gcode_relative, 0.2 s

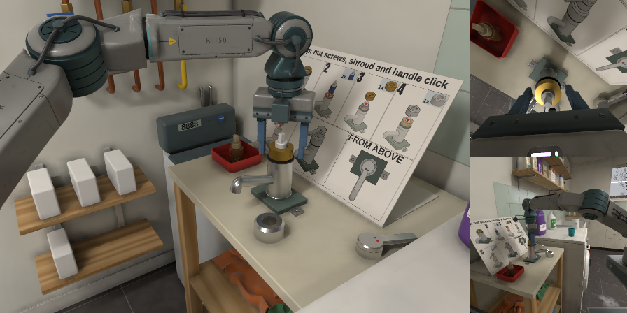R 669 -83 899, 1 0 -100, 36 -93 0, 68. Base. Camera 97 -405 1235, 70 54 -47, 61 -79 -1

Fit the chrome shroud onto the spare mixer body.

G91 G1 X-0.9 Y-0.5 Z10.8 A0.0 B0.0 C-0.3 S68.0
